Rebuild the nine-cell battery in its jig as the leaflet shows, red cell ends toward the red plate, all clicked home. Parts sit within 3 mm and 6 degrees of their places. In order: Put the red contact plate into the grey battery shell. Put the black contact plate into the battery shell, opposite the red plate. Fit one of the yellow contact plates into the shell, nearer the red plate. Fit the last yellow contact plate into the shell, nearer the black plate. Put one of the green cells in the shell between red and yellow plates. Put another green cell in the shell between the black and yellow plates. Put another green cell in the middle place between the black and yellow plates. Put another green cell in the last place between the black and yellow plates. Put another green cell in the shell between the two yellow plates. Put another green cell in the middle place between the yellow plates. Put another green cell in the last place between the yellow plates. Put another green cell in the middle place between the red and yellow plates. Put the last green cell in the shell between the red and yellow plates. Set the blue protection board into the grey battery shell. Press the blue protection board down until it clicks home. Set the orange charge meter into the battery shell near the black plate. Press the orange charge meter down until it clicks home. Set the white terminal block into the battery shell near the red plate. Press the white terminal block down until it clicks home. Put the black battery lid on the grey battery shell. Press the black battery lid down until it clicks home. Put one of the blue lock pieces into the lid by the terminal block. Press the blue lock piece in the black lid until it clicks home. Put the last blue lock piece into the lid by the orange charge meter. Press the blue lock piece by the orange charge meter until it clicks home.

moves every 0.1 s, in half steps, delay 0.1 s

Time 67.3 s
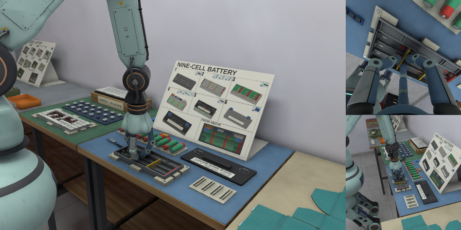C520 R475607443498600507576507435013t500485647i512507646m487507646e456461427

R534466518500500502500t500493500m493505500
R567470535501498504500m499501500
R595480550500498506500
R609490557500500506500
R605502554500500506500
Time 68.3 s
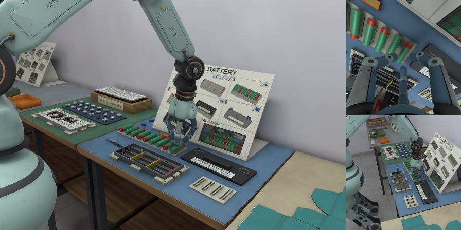C520 R508601461490599508576512437031t500477647i520511646m479512646e466472429

hold
R500500500500500500500
hold
hold
R500506500
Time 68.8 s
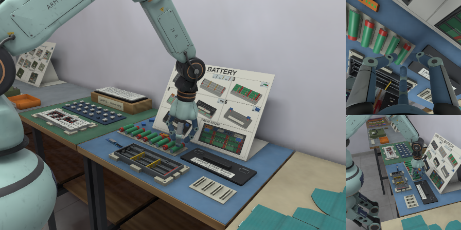C520 R508602461490599508576512437031t500477647i520511646m479512646e467472429

R498514500
R498520500500502500500
R498520499
R500520498
R500518500
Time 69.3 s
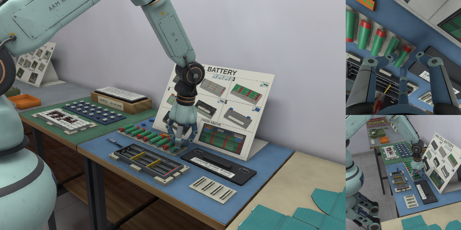C520 R508606461490599508576512436031t500477647i520511646m479512646e468475430

R500514500
R500510500
hold
hold
Ri500501501
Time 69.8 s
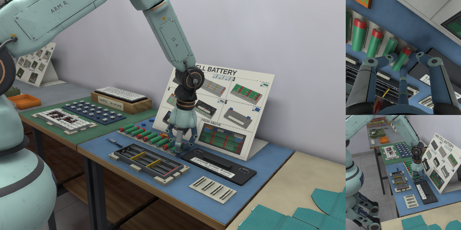C520 R508608461491599508576512436031t500477647i520511646m479512646e469477431

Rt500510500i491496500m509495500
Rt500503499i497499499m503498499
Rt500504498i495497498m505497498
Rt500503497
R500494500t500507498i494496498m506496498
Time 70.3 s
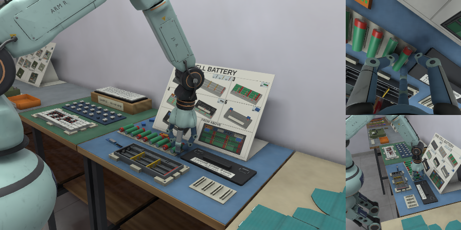C520 R508609461491599508576512436024t500479646i517510646m483510646e469477431

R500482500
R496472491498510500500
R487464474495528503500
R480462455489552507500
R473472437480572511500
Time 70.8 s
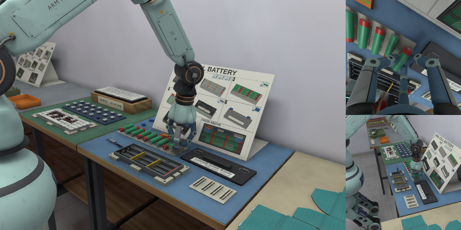C520 R506602457490599507565512425021t500480647i514510646m485510646e466470427

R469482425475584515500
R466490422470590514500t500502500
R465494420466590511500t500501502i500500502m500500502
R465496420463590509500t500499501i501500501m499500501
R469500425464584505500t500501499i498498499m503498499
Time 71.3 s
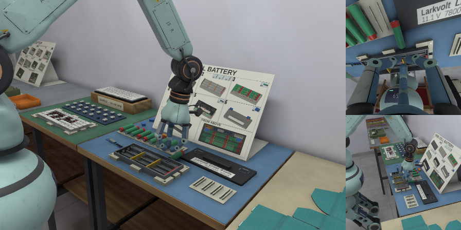C520 R497598436479598493490491401011t500486646i511507645m488507645e465465421

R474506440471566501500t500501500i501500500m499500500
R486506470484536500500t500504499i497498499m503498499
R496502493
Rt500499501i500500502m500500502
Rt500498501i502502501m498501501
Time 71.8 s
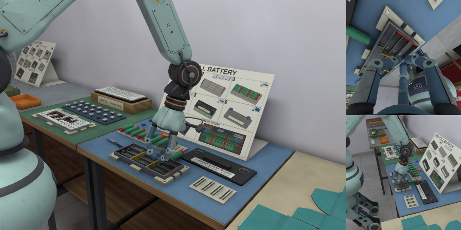C520 R492599426474596487453475416005t500489645i509505644m491505644e466465419

R500500502502490501500t500496501i504503501m496503501
R503500503507476504500t500493501i507504501m493504501
R504500509514452507500t500490501i509505501m491505501
R508502515521430509500
R509502518525416508500t500495500
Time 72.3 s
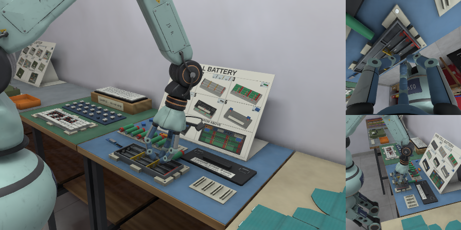C520 R493599427474596487478481404024t500480647i517510646m483510647e466466420

R509500518527406510500
R509500518527406508500
R509502518526404506500
R507500519526404504500
R507500519526404504500
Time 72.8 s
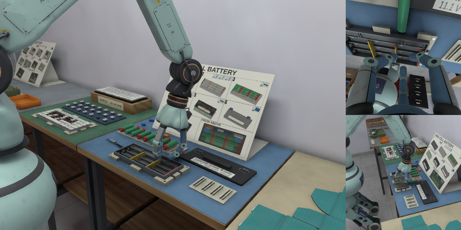C520 R496599432478597488562505421031t500477647i520512647m480511647e465466422

R509500518523406502500
R509500518523404502500
R507500519521402501500
R509500518520404499500
R509500518518402499500
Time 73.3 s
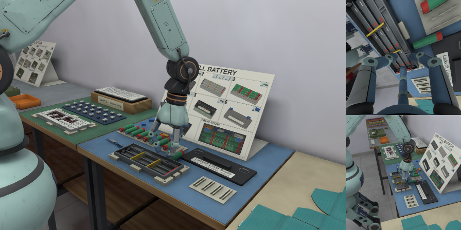C520 R498599437485598492599515493031t500477647i520512647m480511647e464465422

R508500516516400498500
R506500517514400498500
R507500519514402497500
R509500518512402497500
R509500518509402496500
